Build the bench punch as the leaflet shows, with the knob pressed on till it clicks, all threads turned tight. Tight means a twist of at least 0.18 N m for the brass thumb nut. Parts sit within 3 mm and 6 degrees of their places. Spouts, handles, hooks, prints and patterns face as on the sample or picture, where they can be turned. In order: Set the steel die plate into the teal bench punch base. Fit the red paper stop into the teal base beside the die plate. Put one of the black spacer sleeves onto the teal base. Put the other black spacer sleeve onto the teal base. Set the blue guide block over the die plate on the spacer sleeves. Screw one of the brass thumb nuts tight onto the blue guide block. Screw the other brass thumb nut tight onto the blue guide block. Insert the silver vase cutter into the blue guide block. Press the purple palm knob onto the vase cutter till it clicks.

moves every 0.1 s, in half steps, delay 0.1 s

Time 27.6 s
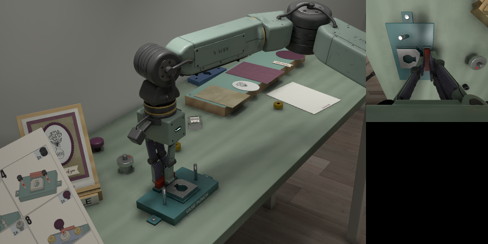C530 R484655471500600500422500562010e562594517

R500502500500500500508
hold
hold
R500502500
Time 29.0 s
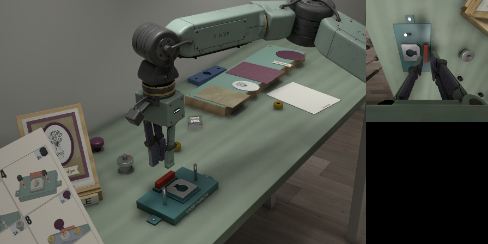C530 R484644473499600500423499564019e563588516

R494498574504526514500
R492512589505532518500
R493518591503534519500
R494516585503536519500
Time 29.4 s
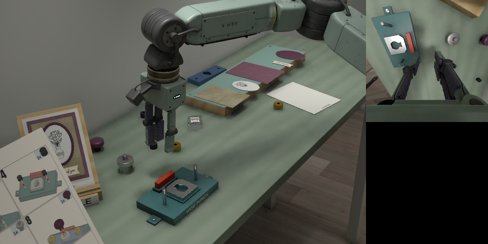C530 R482642489489599505438489578036e574588522

R494510574502536521500
R496504563500536519500
R498502554499536520500
R499500549499536520500
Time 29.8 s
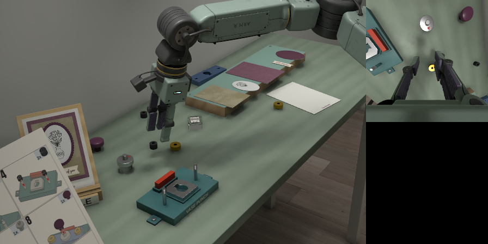C530 R481644504477597510462482591036e582589526

R499498549498534518500
R498498554496534519500
R499500563494536521500
R499502570492536520500
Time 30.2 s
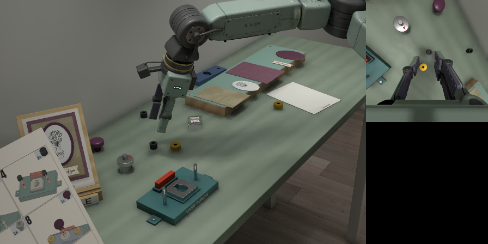C530 R481644515467593515489481597036e590591529

R499502578492534520500
R499504585492534520500
R499504592492534520500
R498506588489534519500
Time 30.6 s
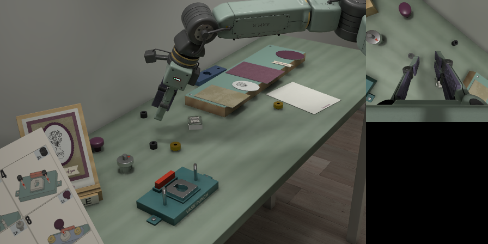C530 R480645531458589518516487598036e596595531

R496506582491530518500
R496508570491526516500
R493510555493520512500
R490512535496512508500
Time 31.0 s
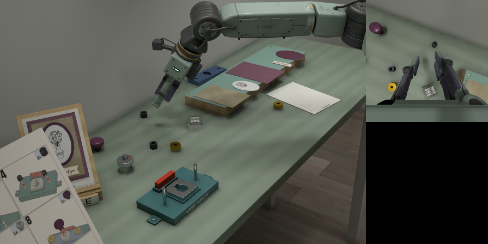C530 R480646547452585521537498593036e599600532

R488514522499506506500
R488512510
R491510504
R494504502
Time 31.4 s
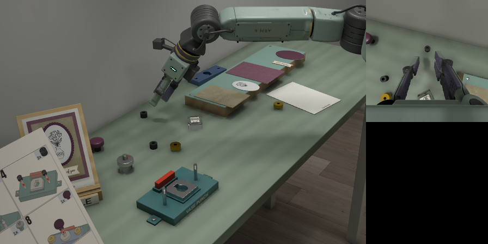C530 R478649552450584522540500591036e598602532

R498502501
hold
hold
R497504502500504500500
R492508503500508500500
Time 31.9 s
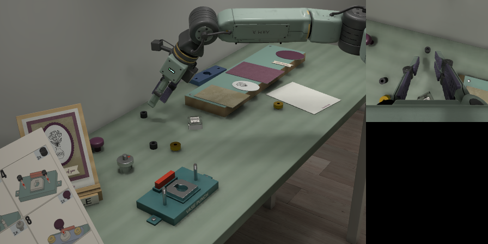C530 R477649552450584522540500591036e597602532

R484516505500514500500
R477522508500520500500
R475526509500520500500
R474524512500516500500
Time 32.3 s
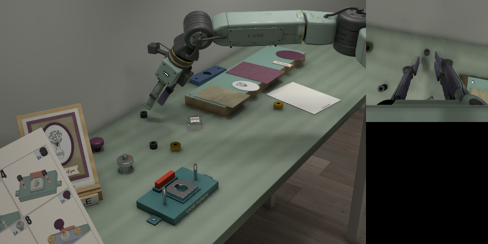C530 R473653553453584527550500586036e591603531

R479524512500510500500
R482522512
R483520511
R485520510
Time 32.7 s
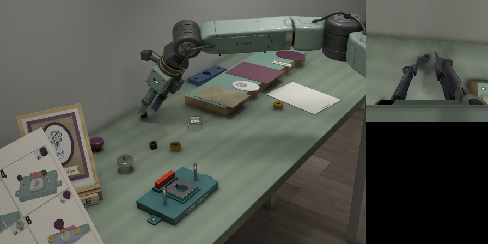C530 R469657555455584530555500583036e587605530

R488516508
R492508506
hold
hold
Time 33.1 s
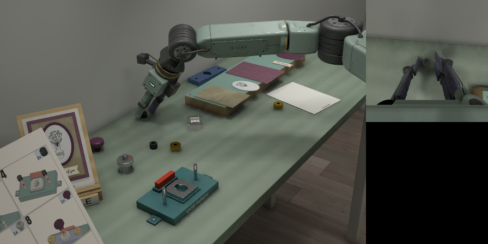C530 R467660557455584530555500583036e584607529

hold
R498506501500500500476
hold
hold
hold
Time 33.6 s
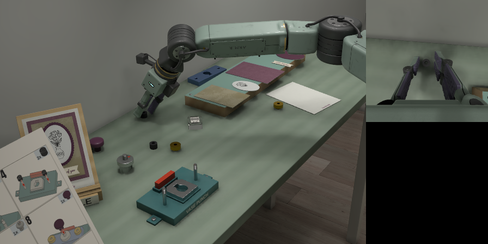C530 R467660557455584531556499583033e584606529

hold
hold
hold
R499504498498500501492
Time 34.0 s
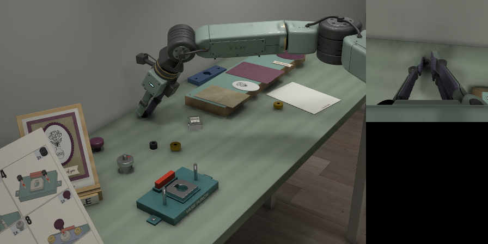C530 R467660557455584531556499583018e584606529

hold
hold
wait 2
R499498498
R501490497
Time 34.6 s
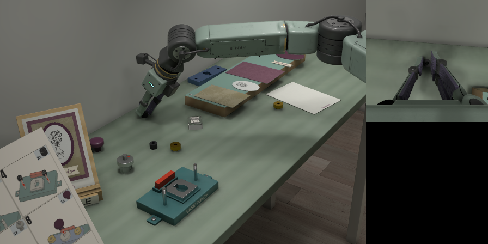C530 R467660557455584531556499583017e584606529

R499474496
R503460491500498500500
R510456475500496500500
R516462456500494500500
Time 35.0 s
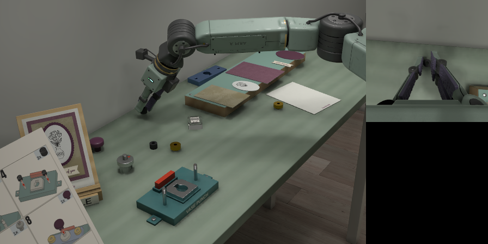C530 R467654555455584530555500584017e586603529

R524476431499490498500
R531490412498486497500
R535498398499484498500
R538502391499484498500e533496507
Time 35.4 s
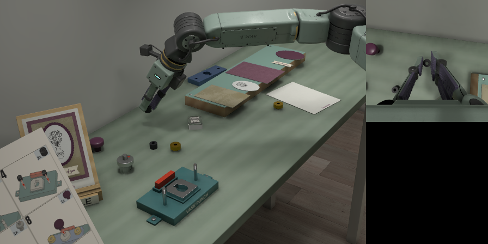C530 R472650541453584526548500587017e593600531

R540502387499482498500e528500506
R540500390498484497500
R541496389499484498500
R542494386499484498500
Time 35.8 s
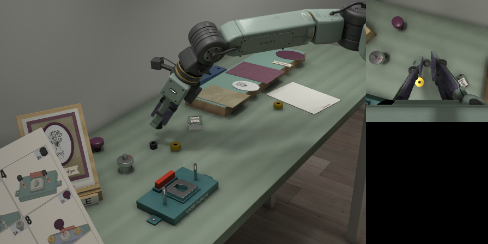C530 R481650518451585521538499592017e598598532

R541492389499484498500
R543490390497484499500
R543482395497482499500
R544472399498478501500
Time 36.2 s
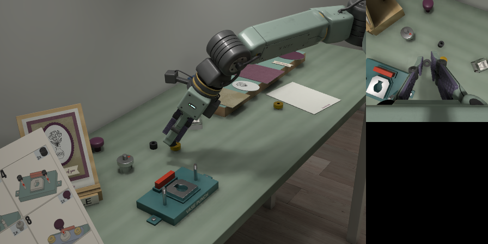C530 R488648498449585516529500596017e599597532

R541468410500476500500
R539468424500476500500
R528478445498480501500
R521492462499484503500
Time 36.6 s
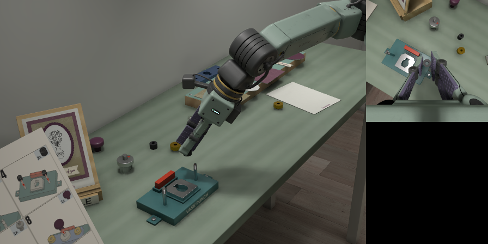C530 R497642479447584508514500599017e600593531

R509508482
R503516493
R500516500
R500512500
